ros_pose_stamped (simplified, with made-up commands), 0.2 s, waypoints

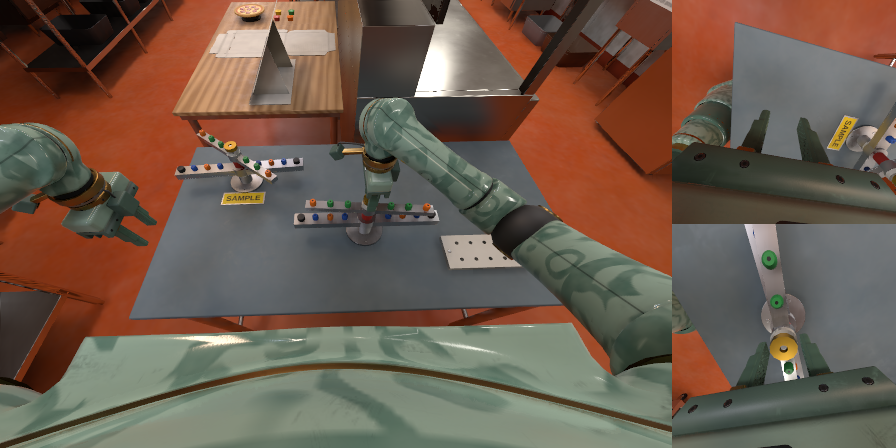R 446 -96 157, 1 0 -100, 100 0 1, 44. L 350 396 188, 0 -2 -100, 100 1 0, 39. Base. Camera 102 -2 616, 51 -1 -86, -3 -100 0
right_pose: {position: {x: 0.4463, y: -0.0958, z: 0.1571}, orientation: {x: 0.708, y: 0.706, z: 0.003, w: 0.003}}
right_gripper: {position: 0.0437}
left_pose: {position: {x: 0.3504, y: 0.3961, z: 0.1875}, orientation: {x: 0.703, y: 0.711, z: -0.008, w: 0.008}}
left_gripper: {position: 0.0393}
base: {forward: 0.0000, left: 0.0000, turn_left: 0.000}

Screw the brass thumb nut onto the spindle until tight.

right_pose: {position: {x: 0.4461, y: -0.0950, z: 0.1567}, orientation: {x: 0.709, y: 0.705, z: 0.002, w: 0.003}}
right_gripper: {position: 0.0037}
left_pose: {position: {x: 0.3502, y: 0.3962, z: 0.1874}, orientation: {x: 0.703, y: 0.711, z: -0.006, w: 0.002}}
base: {forward: -0.0001, left: -0.0003, turn_left: -0.001}
